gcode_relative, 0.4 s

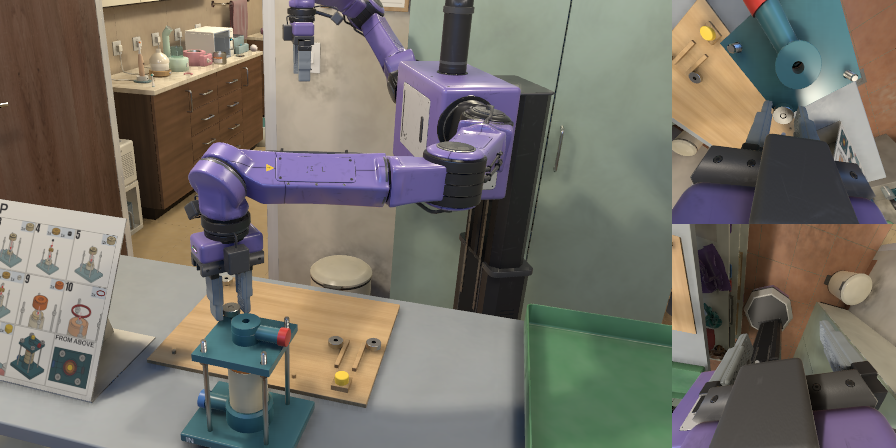R 360 -225 399, 0 0 -100, 0 -100 0, 94. L 559 501 181, 0 0 -100, 94 35 0, 33. Base. Camera 552 1303 676, -17 -90 -41, -98 18 3

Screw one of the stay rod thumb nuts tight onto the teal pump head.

T2 G91 G1 X-0.2 Y-0.1 Z0.0 A0.0 B0.0 C0.4 S0.0
